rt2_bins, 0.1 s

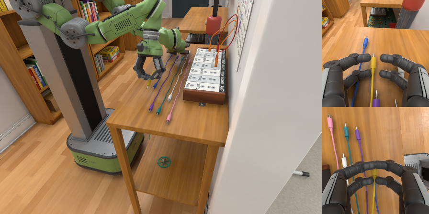R 447 -203 821, -3 -34 -94, -100 9 0, 0, tips 18 -5 131, 18 4 131, -18 7 131, -18 -11 131. L 480 234 778, -3 85 -53, 100 4 0, 15, tips 18 16 131, 18 -16 130, -18 -16 131, -18 16 131. Base. Camera 689 -800 1183, -25 75 -61, 96 28 -4

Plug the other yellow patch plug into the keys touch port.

0 128 128 128 128 128 128 255 128 128 128 128 128 128 128 128 128 128 128 128 128 128 128 128 128 128 226 128 127 128 128 129 128 128 129 128 128 127 128 128 128 128
